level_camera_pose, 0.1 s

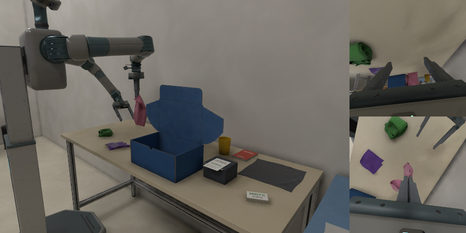R -271 230 1659, 0 100 0, 45 0 90, 3. L -379 435 1802, 47 67 -58, 78 0 63, 100. Base. Camera 528, 0 23 97, 100 0 0
R432558665500600500545500590003 L405609701547567442578500563100 B500500500

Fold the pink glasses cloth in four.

R432558665500600500545500590001
